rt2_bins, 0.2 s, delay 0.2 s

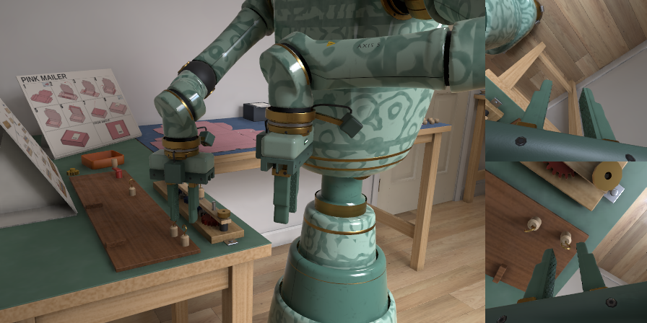R 426 48 72, 0 0 -100, -73 68 0, 26. L 349 279 153, 0 -1 -100, 76 65 0, 35. Base. Camera 694 790 403, -45 -85 -28, -88 47 1

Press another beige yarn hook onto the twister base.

0 128 128 128 128 128 156 194 128 128 128 128 128 128 174 128 128 128
